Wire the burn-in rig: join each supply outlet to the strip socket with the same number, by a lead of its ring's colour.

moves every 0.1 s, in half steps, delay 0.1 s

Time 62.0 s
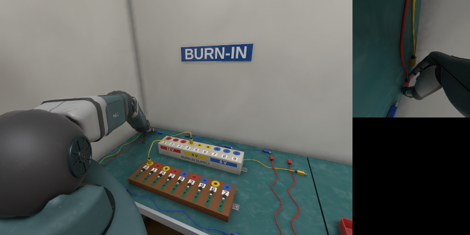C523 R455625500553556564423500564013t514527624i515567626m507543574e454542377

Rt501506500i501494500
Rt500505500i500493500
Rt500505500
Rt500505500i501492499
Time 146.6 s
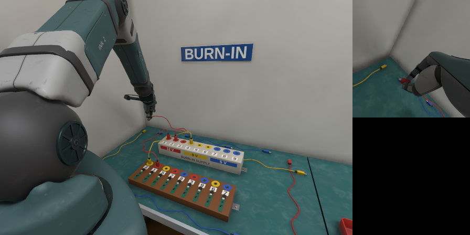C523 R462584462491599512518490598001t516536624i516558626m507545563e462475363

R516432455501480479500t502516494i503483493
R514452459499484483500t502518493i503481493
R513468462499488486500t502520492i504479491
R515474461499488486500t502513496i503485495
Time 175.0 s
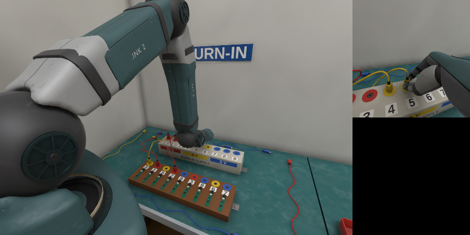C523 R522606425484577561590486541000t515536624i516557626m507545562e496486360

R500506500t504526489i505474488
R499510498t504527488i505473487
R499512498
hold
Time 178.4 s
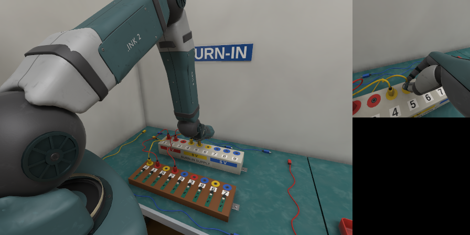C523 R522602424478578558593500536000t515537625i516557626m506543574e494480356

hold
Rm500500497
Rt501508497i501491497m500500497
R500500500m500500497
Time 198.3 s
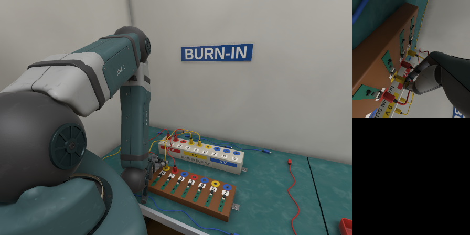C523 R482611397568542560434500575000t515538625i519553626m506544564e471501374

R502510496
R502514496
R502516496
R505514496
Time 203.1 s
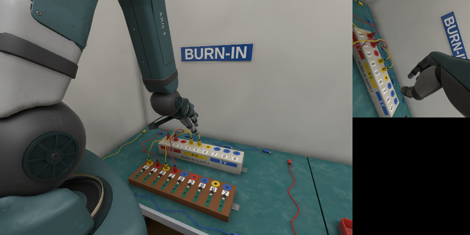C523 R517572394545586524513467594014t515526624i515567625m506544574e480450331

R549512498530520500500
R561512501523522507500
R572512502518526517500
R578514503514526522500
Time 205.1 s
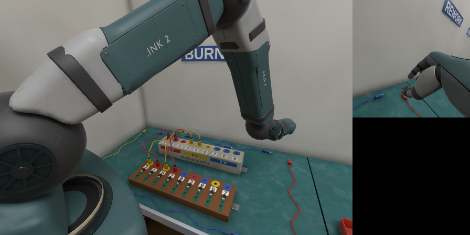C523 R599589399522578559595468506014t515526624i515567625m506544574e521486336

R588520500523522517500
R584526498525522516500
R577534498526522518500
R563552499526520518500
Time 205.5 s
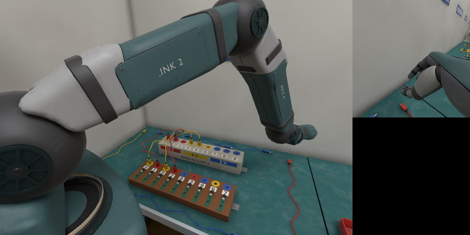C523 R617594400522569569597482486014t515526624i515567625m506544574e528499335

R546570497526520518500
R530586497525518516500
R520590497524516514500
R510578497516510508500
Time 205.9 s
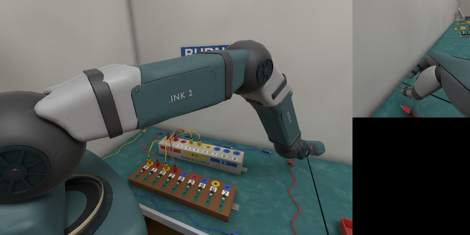C523 R624610401524558578596498472014t515526624i515567625m506544574e532518336

R503556498
R500530497
R500510497500500500500
hold
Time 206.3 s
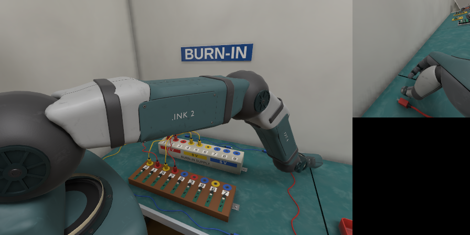C523 R625618400525556579595500470014t515526624i515567625m506544574e532527336

hold
R482508506500498500500
R466516511500496500500
R461520512500496500500
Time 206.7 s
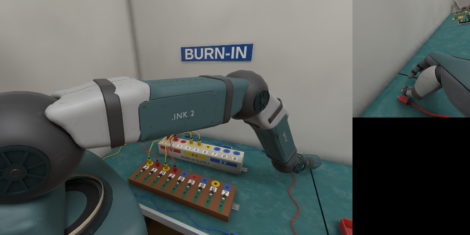C523 R621620401524556579596500471014t515526624i515567625m506544574e531526337

R467522513500496500500
R481526508
R491526502
R498514501
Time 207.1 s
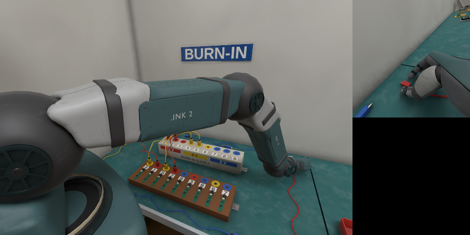C523 R617625403522556580596500473014t516526624i515567625m506544574e531529338

hold
hold
Rt499504500i500496500
hold
Rt499505500i500496500
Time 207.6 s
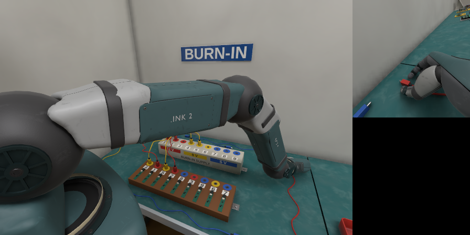C523 R617625403522556580596500473012t516528624i515566625m506544574e531529338

Rt499504500i500495500
Rt499504500i500495500
Rt499505500i500494500
Rt499505500i500493500
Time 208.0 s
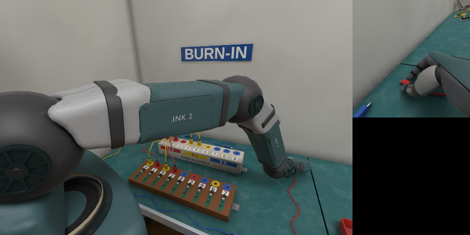C523 R617625403523556580596500473007t516532625i516563626m506544574e531529338

Rt499505500i501492500
Rt499505500i501491499
Rt500502499i501493498
R498506501t499507497i501490496m500500499
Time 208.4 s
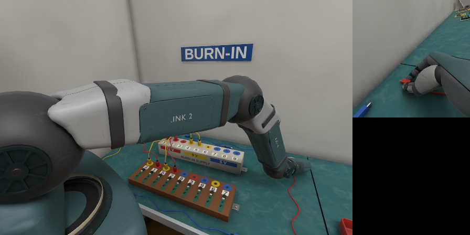C523 R617624403523556580596500473001t516535625i516559627m506544574e531529338

Rt500511496i502486495m500500497
R498504501498500501500t500515495i502484494
R498500501491496502500m500500497
R501494502484494502500m500500497
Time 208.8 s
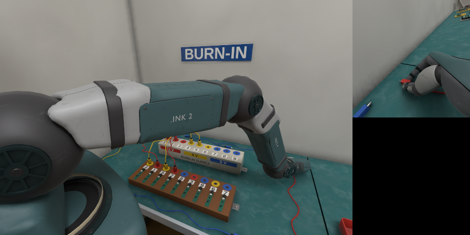C523 R617624403522556580596500473000t516536624i516558626m506544571e530528338

R501484502478490504500t501513496m500500497
R502476503474488505500t500511496i502487495m500500497
R502472503471486505500t501510497i502488496m500500497
R502474503471484505500t500506498i501492498m500500497
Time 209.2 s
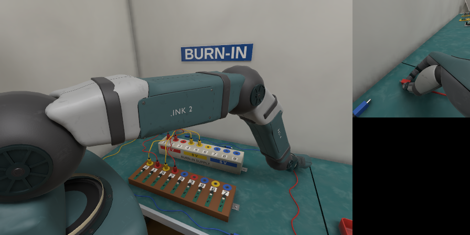C523 R617622403515570570598499481000t515536624i516557626m507544568e531521338

R504474505471484505500t501507498m500500497
R504476505474484505500
R502482503480488503500
R500488503487492503500
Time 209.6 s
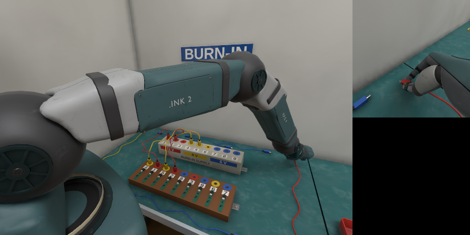C523 R617617403505582556600499492001t515535624i516558626m507544565e530517338

R500492503494496502500
hold
hold
hold
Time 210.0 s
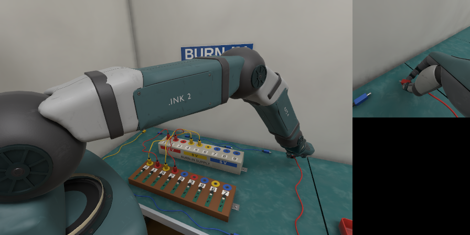C523 R617616403502585553600500495001t515535624i516558626m507544565e530516338

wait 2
R495478496497498500500t501509498i501491497m500500501
R488450494496496498500t501511497i502488496m500501500
R481418489495492496500t501513496i502487495m500501499
R475400487492490496500t502511496i502488496
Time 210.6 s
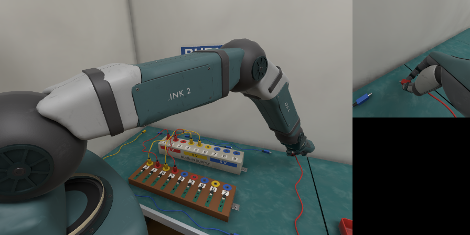C523 R615609402502586552600499497001t515535625i516558626m507545565e529506337

R472390486492490496500t502514495i502486495m500500498
R470388488492490496500t502516494i503484494
R471386489490490497500t502518494i503482493
R471388489490490497500t503519493i504480492
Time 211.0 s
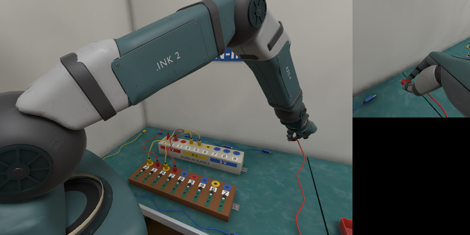C523 R610587399502588547600496504000t516536624i516558626m507545563e522484333

R473388488491490495500t502521492i504478491
R470388488491490495500t503522491i503476489
R470388488490490497500
R471386489490490497500
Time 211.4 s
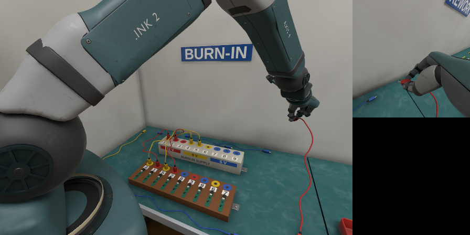C523 R604563396502591541599492511000t514537624i517557626m507545563e512467327

R473388488492490496500
R473388488492490496500
R470388488492490496500t505518493i502480492
R469388489491488495500t506520492i503478490
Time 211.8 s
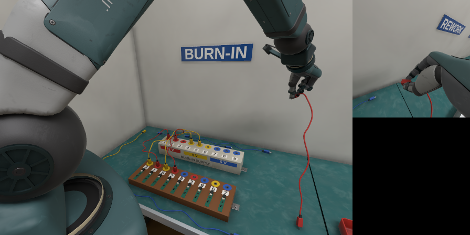C523 R598539393502593536598490519000t514537624i517557626m507545563e501455321

R465392491491488495500t505519493i504480492
R460394498489486496500t503517494i503482493
R449398506489484496500t502515495i502484494
R438404515491480495500t502513496i500486495
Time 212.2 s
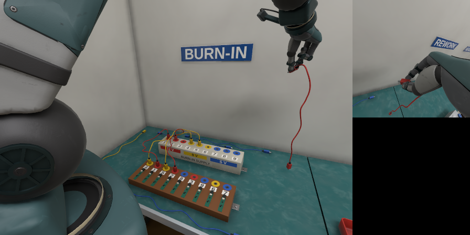C523 R590517391503596529595488529000t517536624i517557626m507545563e490448315

R428414525491478495500t502511496i501489496
R420426534489474493500t502513495i501487495
R413442545489470493500t502515495i502484494
R405456554491470495500t502517494i503482493
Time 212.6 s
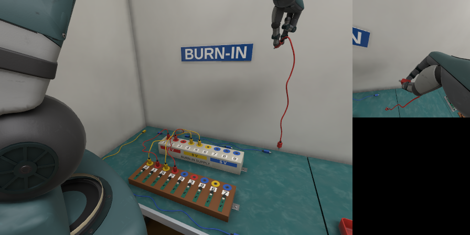C523 R575500396504597523588486546000t517536624i516558626m507545563e481443312

R401470559491470495500t502519493i504480492
R401482562492468493500t502521492i504478491
R400492567492468493500t502522492i503476490
R401498569494468495500i501476489
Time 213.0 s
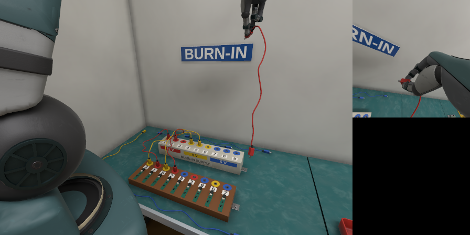C523 R555494408504598517574485566000t517537624i519558626m507545563e474442311

R400500570495468494500
R399500568495468494500
R397498567495468494500
R399500568495468494500
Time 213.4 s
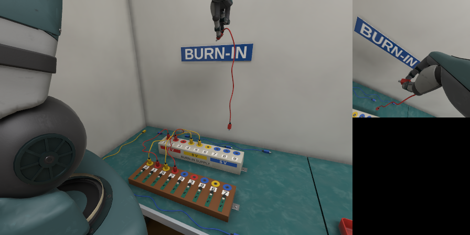C523 R534494421505599514556486582000t516537624i518557626m507545563e471442314

R400502567495468494500
R399500568497468492500
R397500567497470492500t504522491
R399500566497470492500
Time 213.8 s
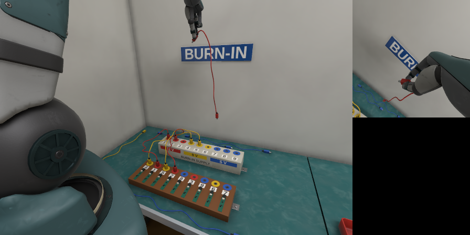C523 R514494435508599512535486593000t516537624i518557626m507545563e469443320

R399500566497470492500
R399500566498470491500
R398500564499470493500
R398500564498472491500
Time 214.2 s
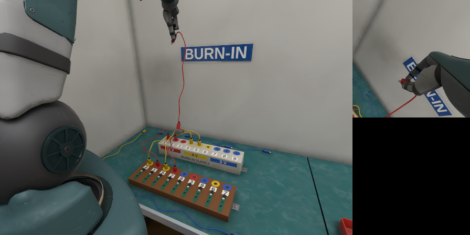C523 R494494449512599512512487598000t517537624i518557626m507545563e467447329

R399500566498472491500
R399502566498472491500
R398502564499474493500
R399506563499474493500t504519492i502479491
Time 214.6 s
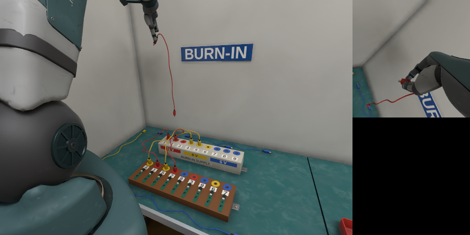C523 R473494462515598512491489599000t517537624i518557626m507545563e462454341

R403518560500474490500t503517493i501481492
R407536557500474490500t503520492i502479491
R418560551501476489500t502522491i504477490
R431580541501478489500
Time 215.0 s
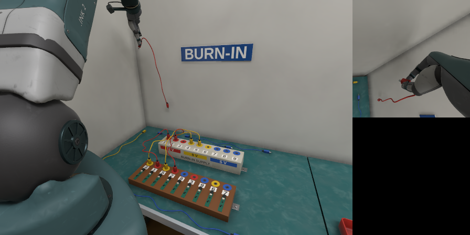C523 R454499475520597515472491596000t518537624i517557626m507545563e457464354

R448594530501482492500
R462604522501484492500t502519493i501479491
R474610512501486492500t502512496i499486495
R488610501500488490500t502510497i500488496
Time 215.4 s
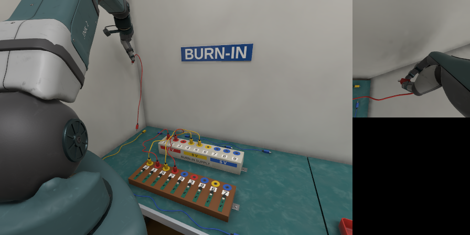C523 R444520481525595518459493591000t518537624i516557626m507545563e453470359

R520594480501492489500t501510497i502489497
R549580459501496489500
R571560442501500492500t500512496i502487495
R579550436500502490500t500511497i502488496
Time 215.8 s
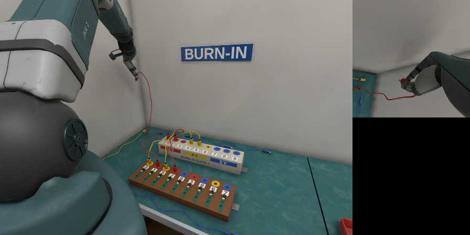C523 R450539476531593520454496588000t519536624i516558627m507545563e456466356

R581546435498502491500t500512496i502487495
R584548435498504491500t500511496i502489496
R584546435498504491500t499511496
R587546435498506491500
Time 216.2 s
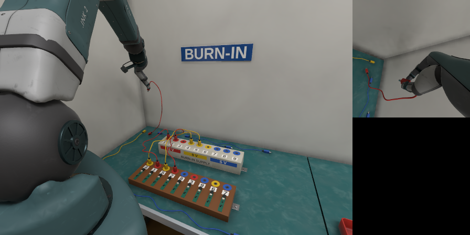C523 R467549463537591519456499590000t519536624i516558626m507545563e461460349

R587546435498506491500i502487496
R585546437498506491500t500510497i501488496
R585546437495506491500t501511497i502487496
R585548437495506491500t500510497i502488496
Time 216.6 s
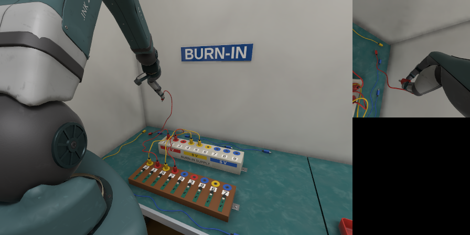C523 R485559449544588517459503591000t517536624i516558626m507545563e467457345

R580558440497506492500t500512496i502487495
R571570448498506494500t500510497i501488496
R550586464499506496500i502488496
R530602480
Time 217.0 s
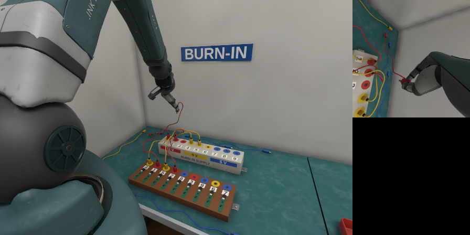C523 R500572437549586513464507593000t517536624i516558626m507545563e473460348

R514606492499500498500
R506600498
R502580499t500512496i502487495
R499558498t500514495i502485494
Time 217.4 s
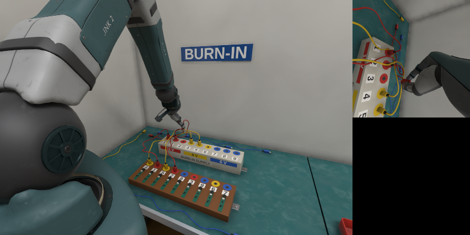C523 R503594436550586512465508593000t517536624i516558626m507545563e477472358

R499530498t500512496i502487496
Rt501511497i502488497
Rt499510497i502487496
hold
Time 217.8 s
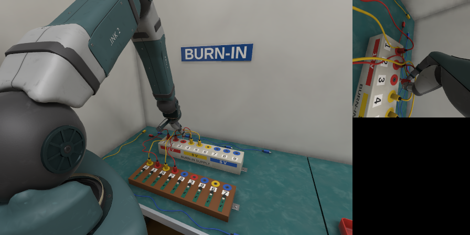C523 R503599435550586512465507593000t516536624i516558627m507545563e477475360

R500500500500500500500i502486495
hold
hold
R498506501512502499500
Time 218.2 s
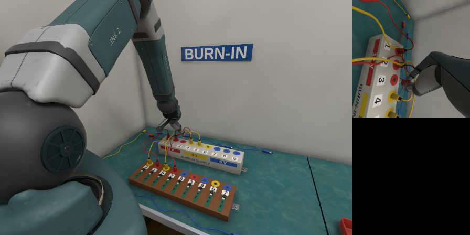C523 R503599435550586512465507593001t515535624i516557626m507545563e477475360

R496514501520502497500
R497520500t501513496i502486495
R499520498504500499500t501511497i502487496
R502516499
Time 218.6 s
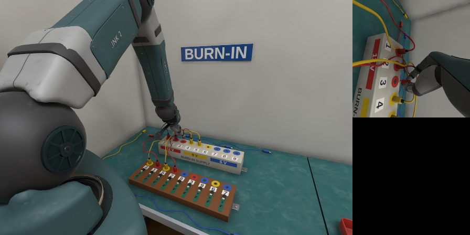C523 R502602436551584519465499594001t515535624i516557626m507545563e478478362

R502514499
R500510500
R499510498
Rt502513496i503486495
